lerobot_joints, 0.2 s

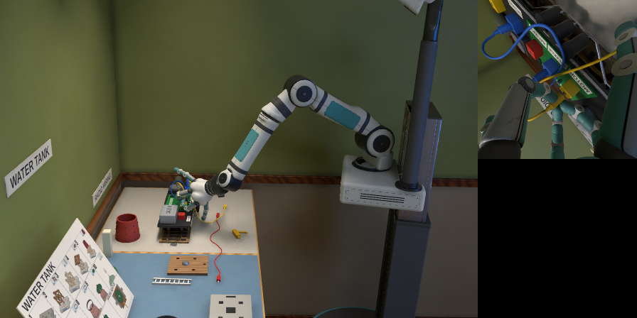R joints -24 52 97 -116 40 50, 766 155 106, 82 -27 -51, 25 96 -11, 10, tips 0 -13 132, 111 -36 130, 5 12 133, -7 10 132, -111 -36 130. Torso joints 707. Base. Camera 165 1856 902, 21 -92 -33, -97 -23 3
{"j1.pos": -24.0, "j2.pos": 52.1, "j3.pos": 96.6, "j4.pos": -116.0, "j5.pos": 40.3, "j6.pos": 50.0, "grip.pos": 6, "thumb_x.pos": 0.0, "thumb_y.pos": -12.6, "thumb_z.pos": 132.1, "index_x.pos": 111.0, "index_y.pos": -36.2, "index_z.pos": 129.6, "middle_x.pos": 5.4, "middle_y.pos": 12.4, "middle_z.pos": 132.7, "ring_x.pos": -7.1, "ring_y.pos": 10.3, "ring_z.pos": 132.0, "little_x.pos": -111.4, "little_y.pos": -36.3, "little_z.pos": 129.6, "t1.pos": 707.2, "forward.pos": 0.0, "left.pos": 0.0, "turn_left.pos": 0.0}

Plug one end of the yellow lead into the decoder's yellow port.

{"j1.pos": -24.1, "j2.pos": 51.8, "j3.pos": 97.2, "j4.pos": -115.9, "j5.pos": 40.4, "j6.pos": 50.2, "grip.pos": 0, "thumb_x.pos": 0.0, "thumb_y.pos": -4.4, "thumb_z.pos": 125.9, "index_x.pos": 111.3, "index_y.pos": -36.2, "index_z.pos": 129.4, "middle_x.pos": 3.5, "middle_y.pos": 4.5, "middle_z.pos": 127.0, "ring_x.pos": -2.8, "ring_y.pos": 4.6, "ring_z.pos": 126.9, "little_x.pos": -111.6, "little_y.pos": -36.4, "little_z.pos": 129.3, "t1.pos": 707.1, "forward.pos": -0.1, "left.pos": 0.1, "turn_left.pos": 0.0}
